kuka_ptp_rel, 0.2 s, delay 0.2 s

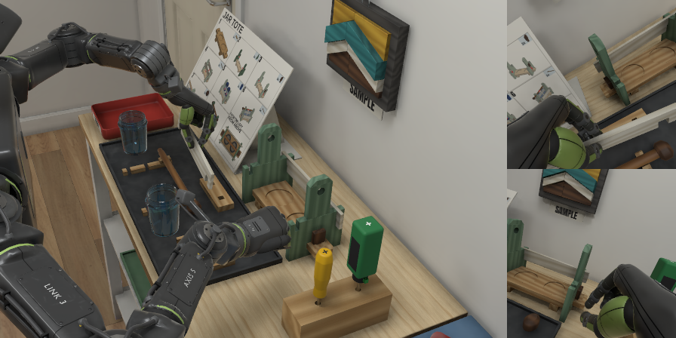R joints 78 68 -91 125 21 -34 90, 504 -160 132, 34 44 -83, 90 9 42, 0, tips 15 37 124, 16 57 125, 6 43 74, -10 40 66, -21 39 60. L joints 77 57 -70 121 63 -84 72, 458 192 135, -11 -16 -98, -99 -11 13, 3, tips 14 -37 124, 24 -53 126, 6 -55 125, -10 -42 56, -22 -42 51. Torso joints 380. Base. Camera 167 -993 916, 28 77 -57, 94 -33 2

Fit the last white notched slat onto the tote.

R: PTP_REL {A1 0.00, A2 0.02, A3 0.01, A4 0.05, A5 -0.02, A6 -0.03, A7 0.01}
L: PTP_REL {A1 1.91, A2 -8.20, A3 -0.45, A4 -5.52, A5 -0.95, A6 -2.47, A7 1.71}
L: GRIP(0.0)
